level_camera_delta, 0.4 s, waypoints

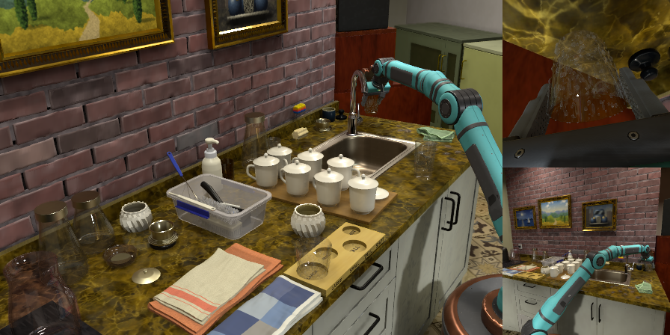R 548 661 2351, -13 85 51, -97 0 -25, 73. Base. Camera 1549, -2 38 92, 100 5 0

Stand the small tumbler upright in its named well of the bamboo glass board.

R514469352501485500490 B500500500
